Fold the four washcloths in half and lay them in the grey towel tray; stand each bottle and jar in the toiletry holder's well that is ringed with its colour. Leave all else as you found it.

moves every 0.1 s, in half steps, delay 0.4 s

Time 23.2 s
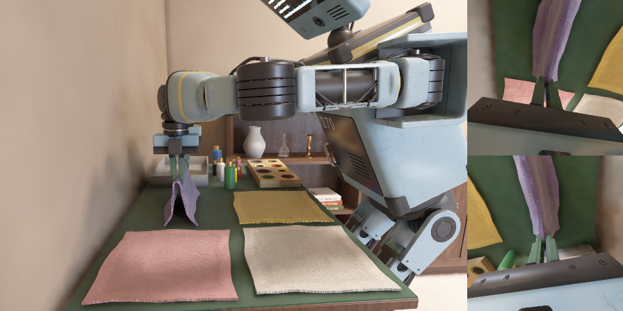C512 R458558479500600500400500492006e497509544 L462558433500600500600500508006e511500375

R499460498 L500460500500500500500
R500464500 L500464500
R500472500 L500470500
R498478501 L500478500
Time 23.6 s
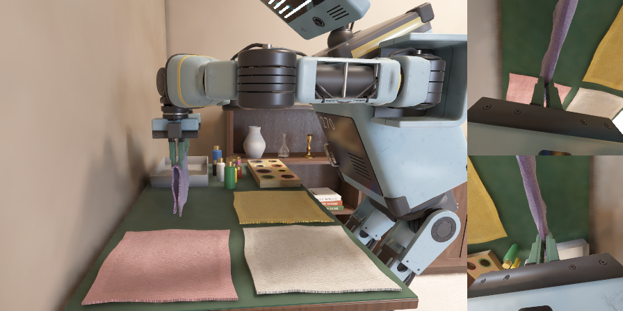C512 R458548479500600500400500492006e497504543 L462548433501600500600499509006e511495376

R500488500 L500490500
R500498500500498500500
hold
hold
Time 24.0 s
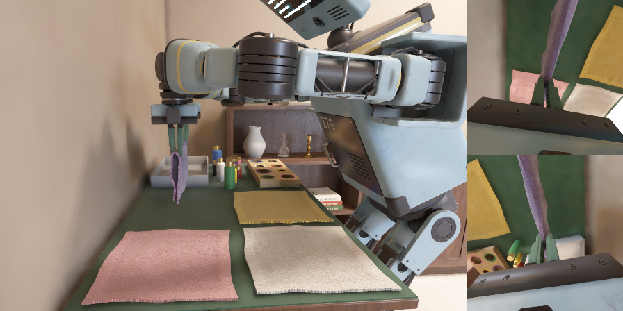C512 R458541479500600500400500492006e497501543 L462541433500600500600500508006e511492376

hold
hold
hold
hold
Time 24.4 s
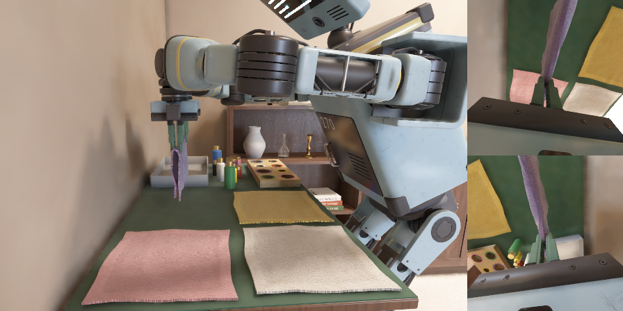C512 R458540479500600500400500491006e496501543 L462540433500600500600500508006e511491376

hold
hold
hold
hold
